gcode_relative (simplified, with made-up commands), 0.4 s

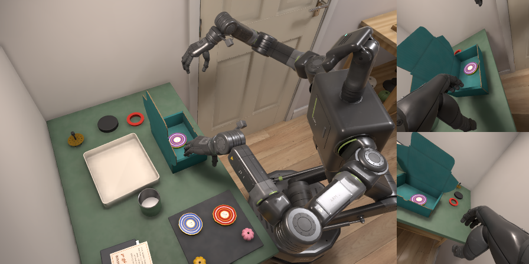R 547 -327 984, 11 11 -99, 96 23 13, 55, tips 15 12 124, 21 83 125, 4 82 125, -12 82 122, -28 80 109. L 538 66 903, 0 0 -100, -76 65 0, 84, tips 15 3 124, 21 -96 125, 4 -96 125, -13 -96 122, -28 -98 106. Base. Camera 607 674 1817, -5 -62 -78, -100 5 2

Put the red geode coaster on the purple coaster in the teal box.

T1 G91 G1 X69.1 Y33.6 Z-1.9 A1.6 B-2.4 C3.7 S42.1
T1 M100 (thumb) 0.0 5.6 0.0
T1 M100 (index) -0.1 -6.4 0.0
T1 M100 (middle) 0.0 -6.3 0.1
T1 M100 (ring) 0.0 -6.3 0.0
T1 M100 (little) -0.1 -6.8 0.1
T2 G91 G1 X-33.3 Y86.4 Z-10.7 A-0.2 B-0.1 C11.2 S83.4
